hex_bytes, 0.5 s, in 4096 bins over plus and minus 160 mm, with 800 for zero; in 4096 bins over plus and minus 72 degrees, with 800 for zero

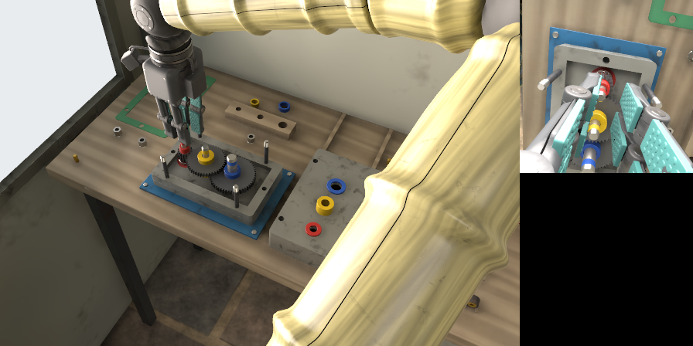R -128 596 591, 0 100 -1, 56 0 83, 22. Camera 707, 0 77 63, 100 0 0

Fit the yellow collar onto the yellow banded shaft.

829CA76CD7FD7FEB9EB9D
